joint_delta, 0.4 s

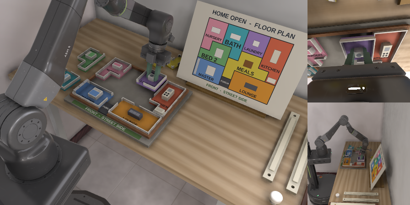R joints 11 56 71 0 66 -1, 573 -172 65, -22 4 -97, -18 -98 0, 24. Torso joints 454. Base. Camera -255 -518 842, 64 26 -72, 39 -92 2

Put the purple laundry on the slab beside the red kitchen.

R500509504498485499494 B500500500
